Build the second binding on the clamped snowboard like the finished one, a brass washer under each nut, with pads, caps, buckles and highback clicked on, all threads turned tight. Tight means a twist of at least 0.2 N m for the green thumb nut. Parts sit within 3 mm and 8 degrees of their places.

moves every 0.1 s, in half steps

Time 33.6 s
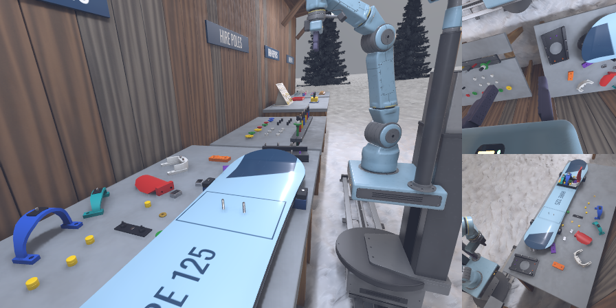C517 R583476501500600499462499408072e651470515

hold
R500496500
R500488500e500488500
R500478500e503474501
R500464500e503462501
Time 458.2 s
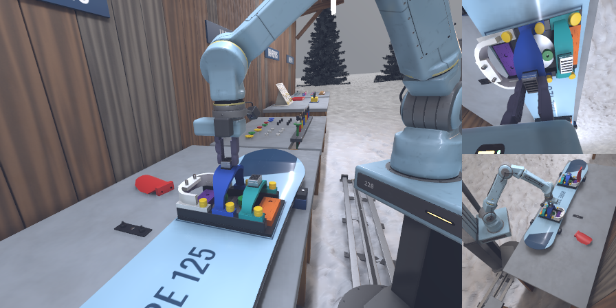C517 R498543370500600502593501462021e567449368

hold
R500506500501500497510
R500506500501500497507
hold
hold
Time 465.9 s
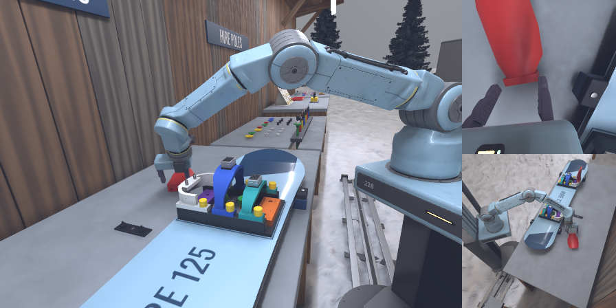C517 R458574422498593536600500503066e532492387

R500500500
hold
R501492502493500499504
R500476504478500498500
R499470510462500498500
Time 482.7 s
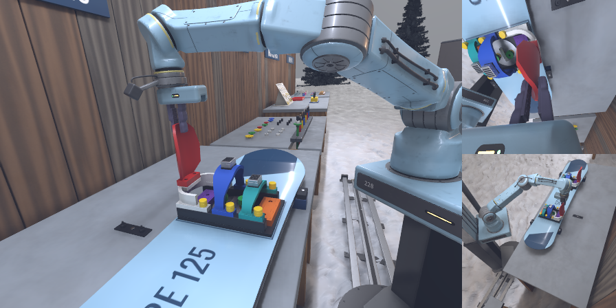C517 R467527382502600500408502539015e544486359

hold
hold
R498492501
R497484502
R497478502
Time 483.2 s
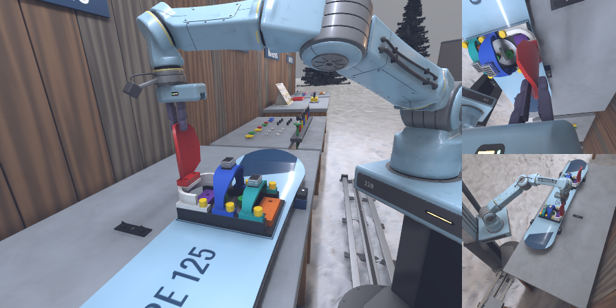C517 R467525382502600500408502538013e543485360

R498478501
R500484500
hold
hold
hold
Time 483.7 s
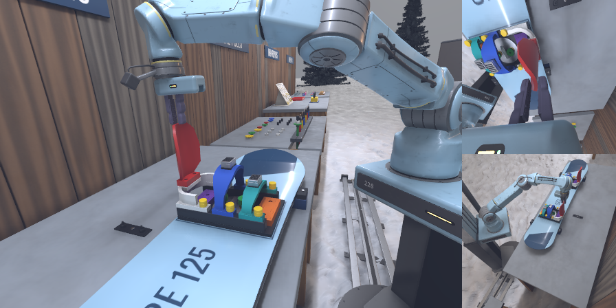C517 R467522382502600500408502538013e543483361

R507474496498500501540
R518450492498500501540
R547446482500500500540
R571460471502500499540
R585468463502498499535e574458432
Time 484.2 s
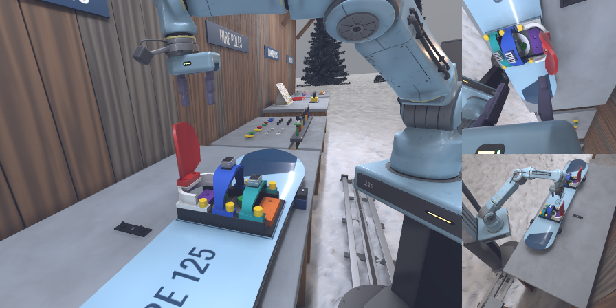C517 R478511377501600500408501538058e552474355

R586472465e575462437
R571478471499500498500e563470453
R553484479e548478471
R528494489e526488485
hold
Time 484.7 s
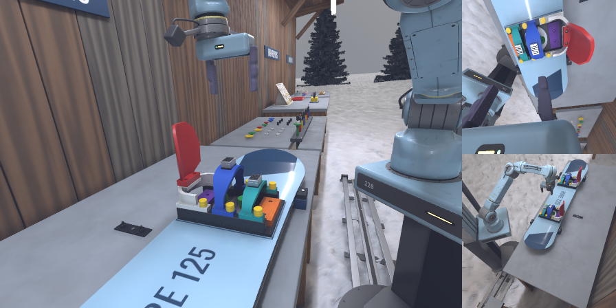C517 R492506371501600500408501538072e567467344

R500500500
hold
R500500500
hold
hold
R497500499
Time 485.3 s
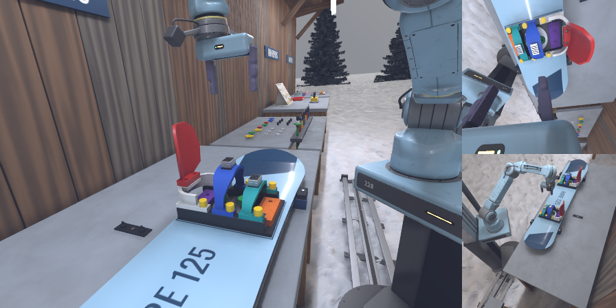C517 R492506372502600500408502538072e567467344

hold
R500500500
hold
hold
hold
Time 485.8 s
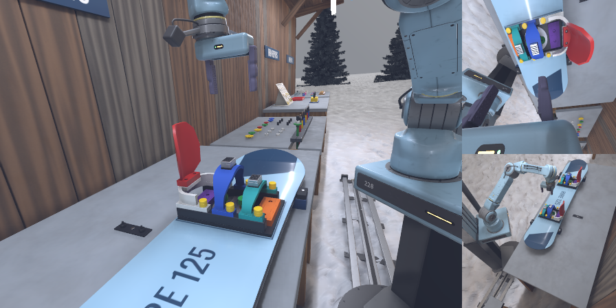C517 R492506372502600500408502538072e567467344

hold
hold
hold
hold
hold
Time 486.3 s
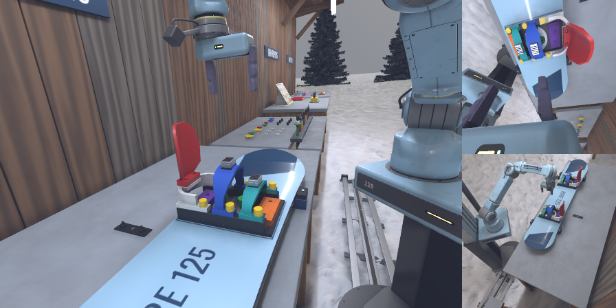C517 R492506372502600500408502538072e567467344

done
